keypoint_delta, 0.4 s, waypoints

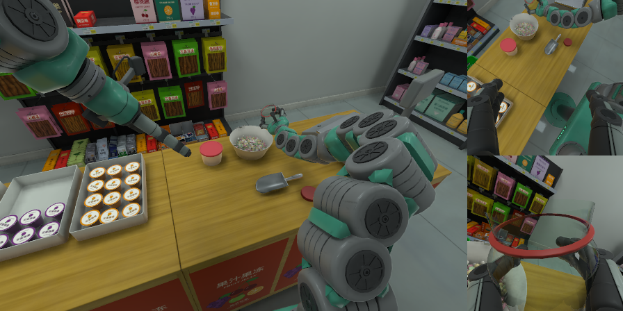R 169 515 864, -17 9 98, 84 -51 19, 44, tips 0 -36 144, 12 24 144, -12 26 145. L -147 254 346, 39 85 36, 74 -5 -67, 126, tips 0 75 145, 12 -74 147, -12 -74 147. Camera 699, 0 66 75, 100 0 0

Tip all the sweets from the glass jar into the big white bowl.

R595518480501490500488533497t500531491i500483496m500477494 L500500500500500500500500500
